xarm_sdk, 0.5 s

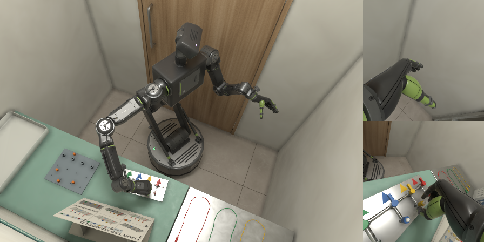R 343 -554 64, 0 1 -100, 54 84 1, 13, tips 16 27 124, 15 67 125, 6 43 74, -10 41 66, -21 39 59. L 522 278 183, 82 -29 -49, -29 -95 9, 96, tips 15 12 123, 21 -106 124, 4 -106 125, -13 -107 122, -28 -104 102. Base. Camera 757 -723 1542, -35 36 -86, 68 73 3
right.set_servo_cartesian([342.7, -554.2, 63.8, 179.6, -0.4, 147.5])
right.set_gripper_position(115)
right.move_thumb(15.5, 27.0, 124.1)
right.move_index(15.0, 66.6, 125.1)
right.move_middle(6.5, 43.4, 74.1)
right.move_ring(-9.9, 40.7, 66.4)
right.move_little(-21.1, 38.7, 59.3)
left.set_servo_cartesian([521.9, 278.2, 183.2, 169.6, -59.8, -7.8])
left.set_gripper_position(850)
left.move_thumb(15.0, 12.0, 123.1)
left.move_index(21.1, -105.7, 124.2)
left.move_middle(4.0, -106.2, 125.3)
left.move_ring(-12.6, -106.9, 121.5)
left.move_little(-28.2, -104.4, 102.2)
base.move(0.0, 0.0, 0.0)

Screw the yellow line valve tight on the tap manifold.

right.set_servo_cartesian([344.2, -556.6, 63.1, 179.6, -0.4, 147.9])
right.move_thumb(15.4, 27.1, 124.1)
right.move_index(14.9, 66.6, 125.1)
right.move_middle(6.3, 43.5, 74.0)
right.move_ring(-9.9, 40.7, 65.9)
right.move_little(-20.8, 38.6, 59.3)
left.set_servo_cartesian([522.2, 278.2, 183.2, 169.6, -59.9, -7.8])
base.move(0.2, 0.0, 0.0)
